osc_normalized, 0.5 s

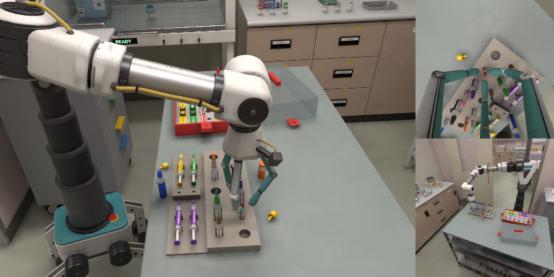R 394 -671 66, 0 0 -100, -98 22 0, 23, tips 0 -20 199, 15 8 198, -15 9 199. Base. Camera 151 -1183 629, 26 78 -57, 94 -34 -4

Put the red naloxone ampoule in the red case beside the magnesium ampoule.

[-0.002, 0.003, -0.101, 0.000, 0.000, 0.000, 0.71, 0.000, -0.033, 0.020, 0.062, 0.038, 0.028, -0.062, 0.037, 0.028, 0.000, 0.000, 0.000]
